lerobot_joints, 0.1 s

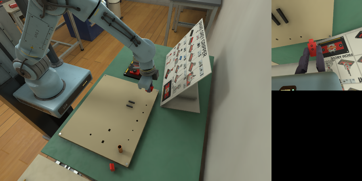R joints -7 35 13 101 -30 41 21, 591 145 77, 19 0 -98, -1 100 0, 20. Torso joints 522. Base. Camera 712 -303 602, -26 58 -77, 92 38 -2
{"j1.pos": -7.0, "j2.pos": 35.3, "j3.pos": 13.3, "j4.pos": 101.1, "j5.pos": -29.8, "j6.pos": 41.2, "j7.pos": 20.9, "grip.pos": 27, "t1.pos": 522.2, "forward.pos": 0.0, "left.pos": 0.0, "turn_left.pos": 0.0}

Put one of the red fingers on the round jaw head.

{"j1.pos": -17.2, "j2.pos": 30.1, "j3.pos": 6.8, "j4.pos": 109.0, "j5.pos": -34.3, "j6.pos": 29.4, "j7.pos": 37.8, "grip.pos": 0, "t1.pos": 521.9, "forward.pos": 0.0, "left.pos": -0.2, "turn_left.pos": 0.0}
